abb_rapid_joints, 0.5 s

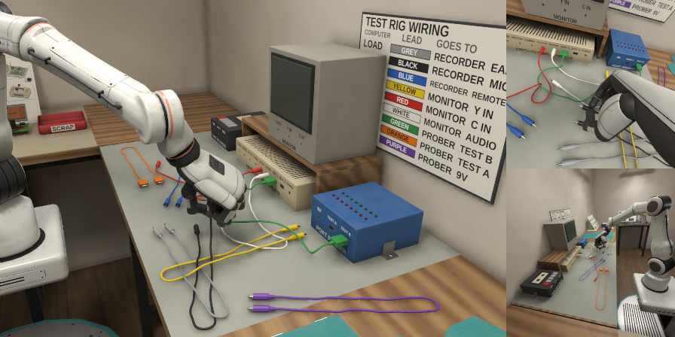R joints 49 10 104 15 65 -57, 490 -301 41, -9 36 -93, 93 -30 -21, 0, tips 25 55 154, 26 81 156, 9 62 96, -14 59 85, -30 57 77. Torso joints 355. Base. Camera 223 -1093 519, 39 83 -40, 90 -43 0
MoveAbsJ [49.1,10.1,103.9,14.6,64.6,-56.9], vmax, fine, tool0;
g_MoveTo 0.0;
Set_thumb [24.6,55.3,154.5];
Set_index [25.8,81.1,156.3];
Set_middle [9.4,62.2,96.0];
Set_ring [-14.0,59.2,85.3];
Set_little [-30.3,57.1,77.3];
Set_torso [355.0];
Set_base [0.0,0.0,0.0];

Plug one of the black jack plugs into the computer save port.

MoveAbsJ [42.9,4.5,108.3,14.5,56.0,-40.2], vmax, fine, tool0;
Set_thumb [27.1,70.9,146.0];
Set_index [29.1,65.2,147.4];
Set_middle [9.4,62.7,94.0];
Set_ring [-14.4,59.5,83.5];
Set_little [-29.9,57.5,76.7];
Set_base [-0.1,0.0,0.0];
